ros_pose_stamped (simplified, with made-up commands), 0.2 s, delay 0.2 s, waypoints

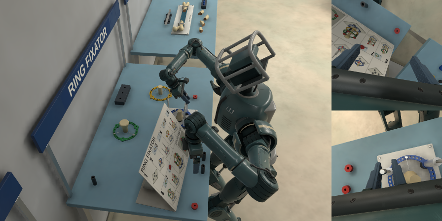R 253 -259 123, -55 15 -82, 27 96 -1, 22. L 334 279 296, 0 0 -100, 0 100 0, 110. Base. Camera 503 971 1245, -7 -72 -69, -99 13 -3
right_pose: {position: {x: 0.2527, y: -0.2588, z: 0.1231}, orientation: {x: -0.133, y: -0.944, z: -0.039, w: 0.299}}
right_gripper: {position: 0.0220}
left_pose: {position: {x: 0.3342, y: 0.2793, z: 0.2957}, orientation: {x: 0.001, y: -1.000, z: 0.000, w: 0.000}}
left_gripper: {position: 0.1100}
base: {forward: 0.0000, left: 0.0000, turn_left: 0.000}

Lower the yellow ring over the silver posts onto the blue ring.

right_pose: {position: {x: 0.2522, y: -0.2586, z: 0.1313}, orientation: {x: -0.133, y: -0.945, z: -0.043, w: 0.295}}
right_gripper: {position: 0.0261}
left_pose: {position: {x: 0.3340, y: 0.2793, z: 0.2963}, orientation: {x: 0.001, y: -1.000, z: 0.000, w: 0.000}}
base: {forward: 0.0004, left: 0.0003, turn_left: 0.000}
